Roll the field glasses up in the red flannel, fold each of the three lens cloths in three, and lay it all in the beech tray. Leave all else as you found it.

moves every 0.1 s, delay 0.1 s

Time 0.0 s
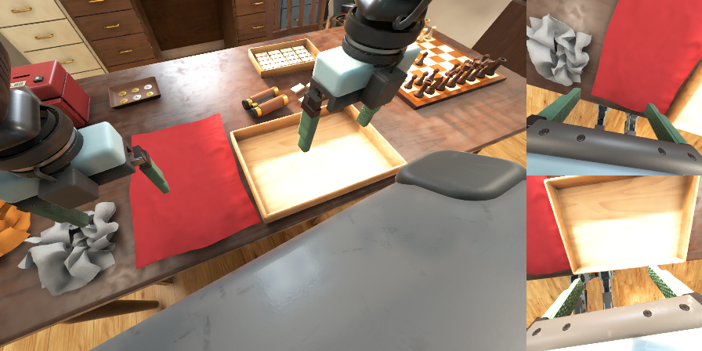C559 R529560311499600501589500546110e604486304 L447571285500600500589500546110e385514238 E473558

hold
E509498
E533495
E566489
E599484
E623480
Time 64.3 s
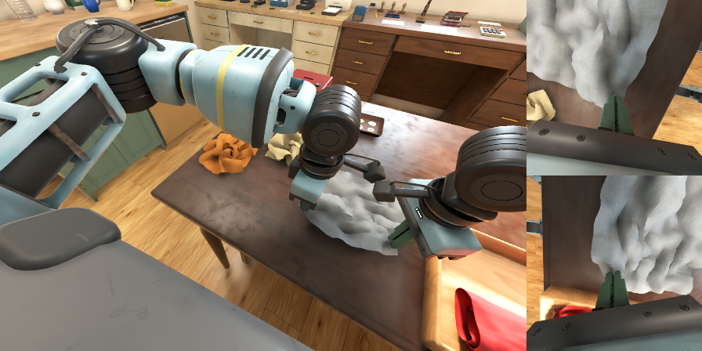C550 R565594289501600501506499600002e620529237 L523592308501600501449501414002e449527328 E525550

R493509488 L492512487e497502501
R494506491499499500500 L494509490
R496504493 L496505492499500500500
R497502496 L497503495
hold
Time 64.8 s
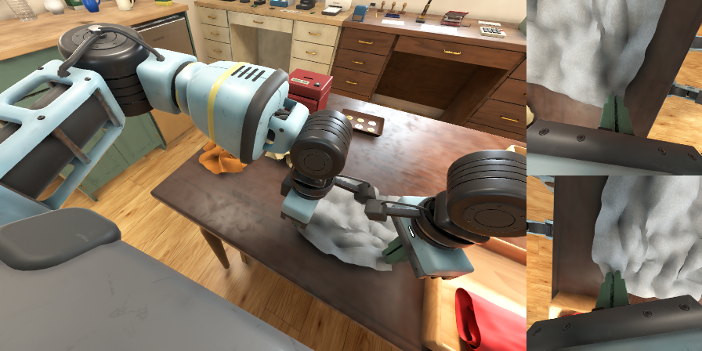C550 R562597283500600500506500600002e621531236 L519597303500600500448500414002e448529328 E525550

R500500500
hold
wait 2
R501498502499502501500 L502497503499500501500
R503495505497505503500 L505493506497500502500
R505494507495507503500 L507490510495501503500
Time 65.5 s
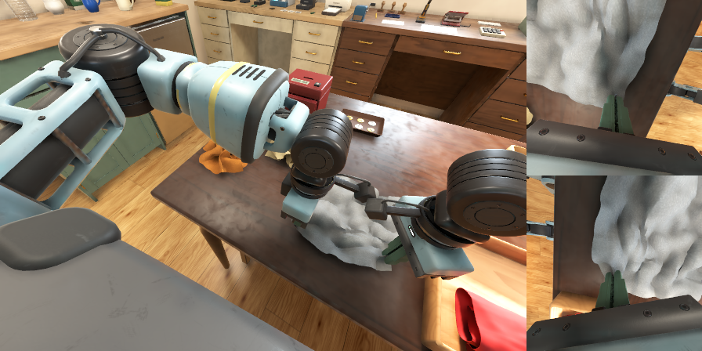C550 R562597284499600498508502600002e621532236 L520596303499600498449498414002e448529328 E525550

R506494509493508503500e498496503 L508489513494501504500
R506495509492509503500 L509490515493501505500
R506497510492510504500 L511492517492500505500
R506499510491511504500 L512494518492500505500
R507499510491512503500 L512496519492501505500
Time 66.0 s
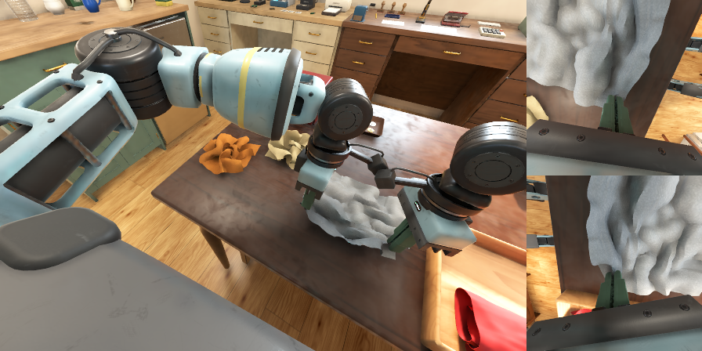C550 R565594289491599486524516596002e620531238 L525591311491599486448483416002e453530328 E525550

R508502511490512503500 L513501519492501505500
R508505512490512503500 L512506519492500506500
R508508512489511502500 L511510517491500506500
R507509511489511502500 L509511515491501505500
R505509508490511502500 L506512511492501505500
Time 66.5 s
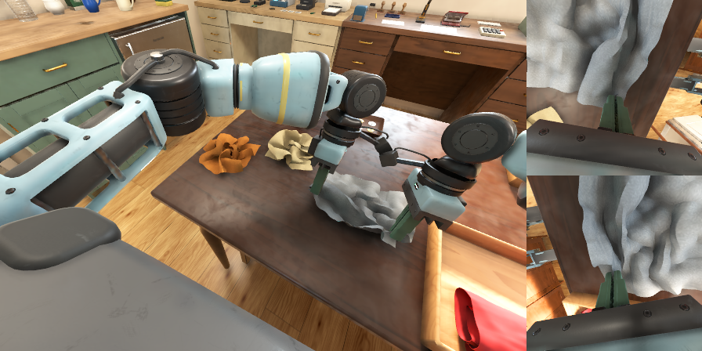C550 R569597295481593470542536583002e616535243 L531593321480593469450464421002e465535324 E525550

R504508505491510501500 L505512507493500505500
R503507503491508500500e492505510 L504513504494500504500
R502507502491507500500e492504509 L502513504494501504500
R501505503493506500500e493505508 L501510504495501503500
R501504502495505500500e495505506 L501506502496500502500
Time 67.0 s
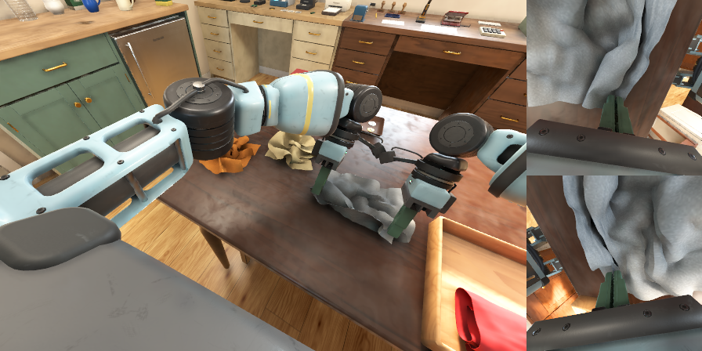C550 R571601297473586457555551567002e611539249 L534600325472586457453449428002e479544318 E525550

R500502500497503500500e498503502 L501503501
L500501500500500501500
R500500500 L500500500
L500500500
hold
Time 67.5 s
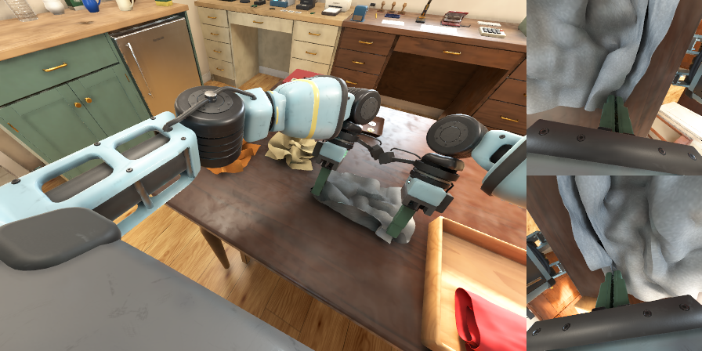C550 R571601297471585456556552564002e611540250 L534601325471585456454447429002e481545317 E525550

hold
R500496499502499500500 L500495500501500499500
R500492499504498499500 L500490499503500497500
R500485499507495498500 L500482498506500496500e482481510
R500479499509493498500 L500476498508499495500e479476511
R500474498511492497500 L499471497509499494500e478475511
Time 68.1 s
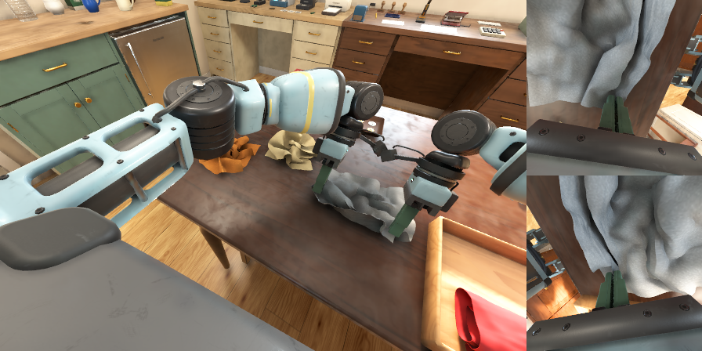C550 R571597297475589461554546571002e613536247 L534595324475589461452454426002e474538320 E525550

R500473497512491496500 L499469497510499493500e475474509
R500474497512491496500 L499469497510500493500
R499475497511492496500 L499471496510500493500
R498477496510493496500 L498474494509499494500
R497477495509493496500e505483488 L497474493508499495500
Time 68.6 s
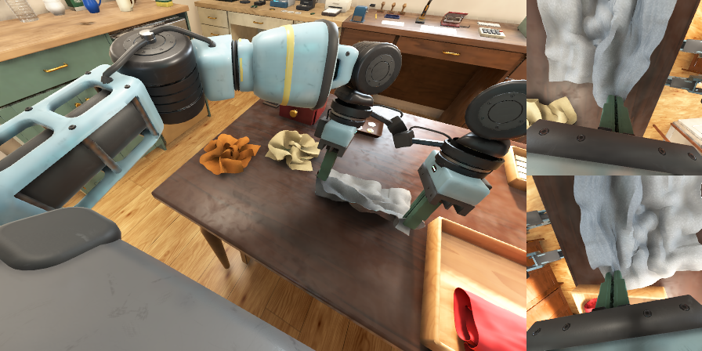C550 R571583296487597478544525586002e617527241 L533580322487597479448475418002e463526324 E525550

R496477492509493496500e504482488 L495474491509500495500e484479501
R495476490510493495500 L494472489510500494500e481477500
R495474489511493495500 L493471486510499494500e481477499
R494476488510492495500 L492473484509499494500e483479498
R494476488509492494500 L492473485509499494500e484477496
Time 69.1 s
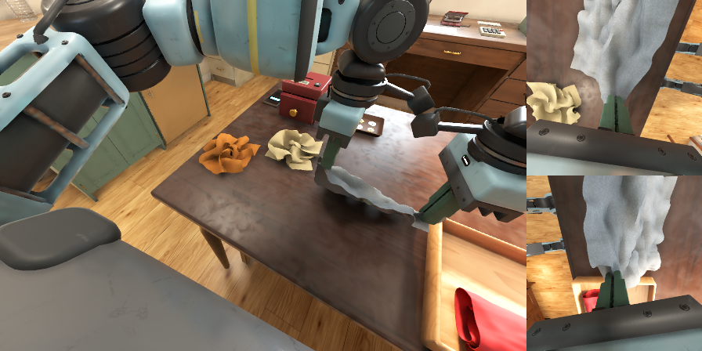C550 R569571291497600494534506594002e619519235 L530566317497600495447494415002e455516324 E525550

R493477488509493494500 L491474485509500495500
R493478488508494495500 L491476485508500495500
R494481488507495495500 L492479485508500496500
R495484490506495495500 L494482487507499496500
R495486492505496496500 L495485489505499497500
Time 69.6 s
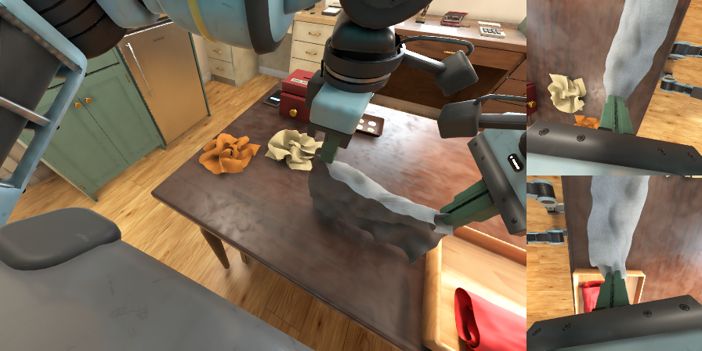C550 R565558284508599512521486597002e620510229 L525552308508599513448515416002e447504321 E525550

R497490494504497498500 L496489493503500498500
R498494496502498499500 L497493496502500499500
L499497498
hold
hold
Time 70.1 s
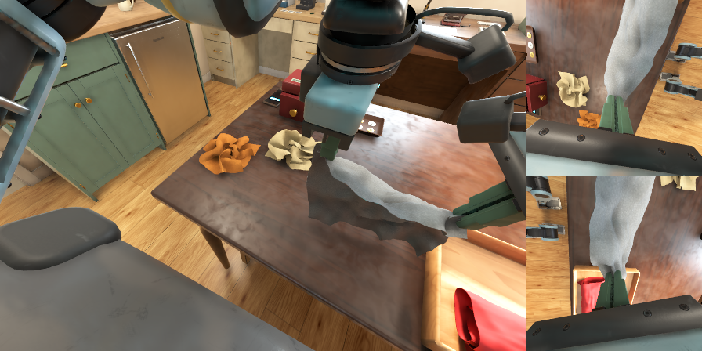C550 R563554282510598517516481597002e619508228 L524548305511598518450521416002e445502321 E525550

hold
hold
hold
R500504500 L500504500
R501508501 L500508501
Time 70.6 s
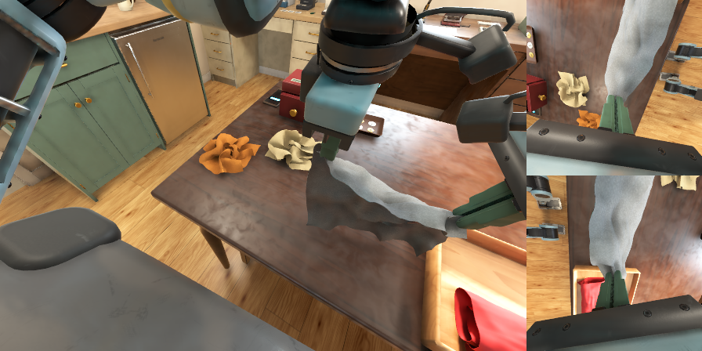C550 R563554282510598517516481597002e619508228 L524548305511598518450520416002e445502320 E525550

R501511501499500500500 L501511502499500501500
R501512502498499501500 L502513503498500501500
R504512507498499501500 L504512507498500501500
R507511512498499501500e501505503 L507511512498500501500e505505501
R510510516498499501500 L510510516498500501500
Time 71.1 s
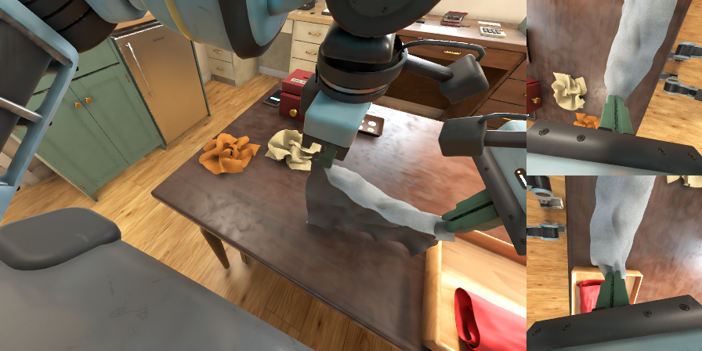C550 R564560284509598515516484597002e620512229 L525553306509598515449518416002e446505322 E525550

R512510519498499501500 L511510518498500501500
R512512519498499501500 L511512519498500501500
R511513518498499501500 L511514518498500502500
R510514518498498501500 L510514518498500502500
R510516518498498501500 L510515518498500501500
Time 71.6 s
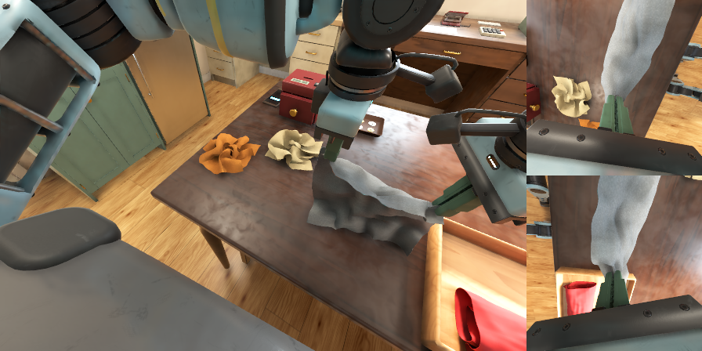C550 R571566294506599510514489598002e620517233 L531560317506599511449512415002e452511323 E525550

R511517518498499501500 L510517518498500501500
R511517517498499502500e498508507 L510518517498500501500
R510517516498499502500e497508508 L510517516498500501500
R510518516498499501500e497509508 L510517516498500501500
R510519516498499501500e496510509 L510518516497500502500e514511499
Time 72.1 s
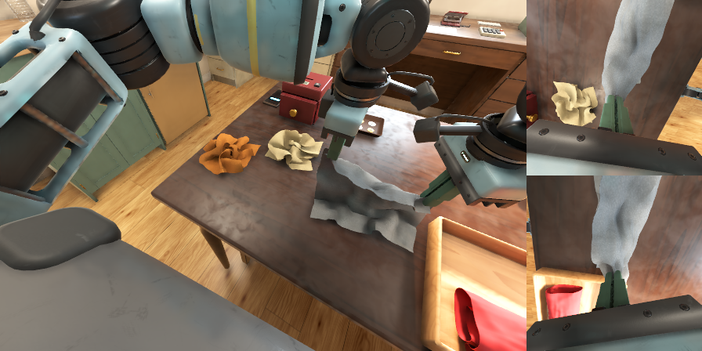C550 R576575302503600506512494599002e619521237 L536568325504600507449508415002e457517324 E525550

R510518516498499501500 L510518516e514511499
R510519516498499501500 L510519516498500501500e513510498
R510521516499499501500 L509520516498500501500e514512498
R509522515499499501500 L509520515499500501500
R508518513499499501500 L508518513499500501500
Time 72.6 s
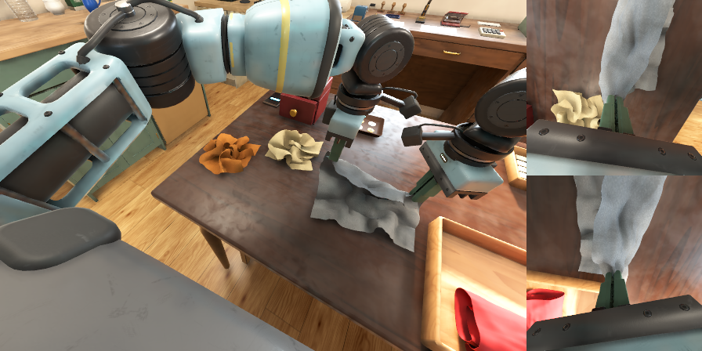C550 R582586311501600502510498599002e617527242 L542578334501600502448502414002e464523323 E525550

R505517509 L505519509
R504515506499499500500 L503517507499500500500
R501512502 L501515502
R499510499 L500514499
R497508496 L498513496
